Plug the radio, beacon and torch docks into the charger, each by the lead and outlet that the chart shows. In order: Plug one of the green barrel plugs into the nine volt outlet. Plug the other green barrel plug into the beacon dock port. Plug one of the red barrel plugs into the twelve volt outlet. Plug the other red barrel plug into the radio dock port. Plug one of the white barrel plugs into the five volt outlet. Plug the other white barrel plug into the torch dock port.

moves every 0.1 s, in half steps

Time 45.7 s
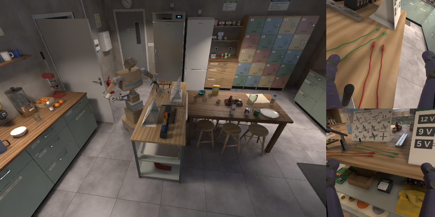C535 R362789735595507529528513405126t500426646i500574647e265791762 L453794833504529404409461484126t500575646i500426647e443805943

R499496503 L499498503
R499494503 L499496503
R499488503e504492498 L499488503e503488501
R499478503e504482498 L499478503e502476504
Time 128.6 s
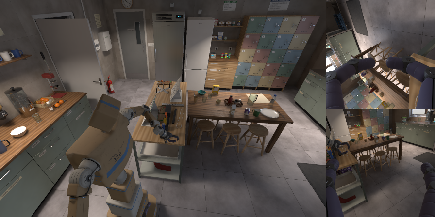C535 R493720326561507579578513438126t500426646i500574647e396723295 L527772500576565503436574521014t500516630i500485631e444717554

B551493532
B552493532
B553493532
B554493533
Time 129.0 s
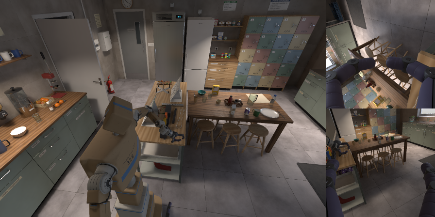C535 R522720328554507584583513446126t500426646i500574647e429723288 L540772505576565510435574515014t500516630i500485631e453717550

B553493533
B553493533
B553493533
B554493533
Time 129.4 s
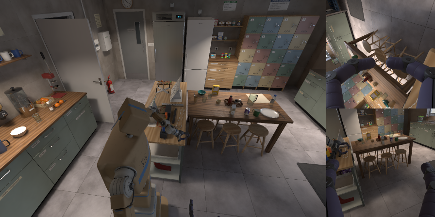C535 R552720333546507589588513454126t500426646i500574647e462723285 L553771511574564517434574508014t500516630i500485631e461717548

B555493534
B554493533
B555493534
B554493533
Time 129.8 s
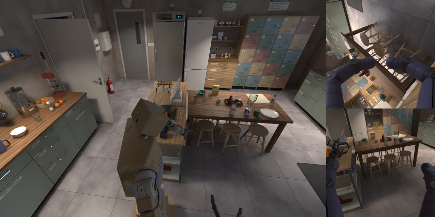C535 R582720341537507593592513463126t500426646i500574647e498723284 L566772518572565524433574502014t500516630i500485631e471717546

B553493533
B554493533
B553493532
B554493533
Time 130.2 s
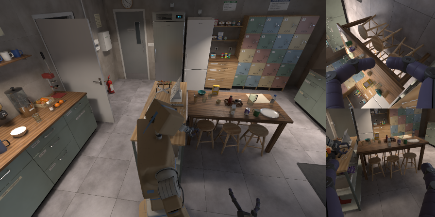C535 R610720352528507596595513472126t500426646i500574647e532723287 L578772526570565531433574495014t500516630i500485631e481717545

B553493532
B552493532
B550493531
B550493531
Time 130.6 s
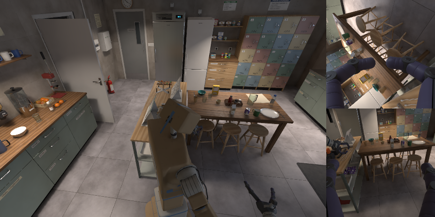C535 R636720365519507598597513480126t500426646i500574647e564723293 L588772535567565537434574489014t500516630i500485631e490717545

B550493531
B550494531
B548494530
B546494528
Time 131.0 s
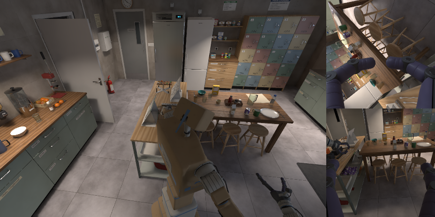C535 R660720379510507599599513489126t500426646i500574647e595723302 L597772545563565543435574484014t500516630i500485631e498717546

B547493528
B545494528
B544494527
B541494525
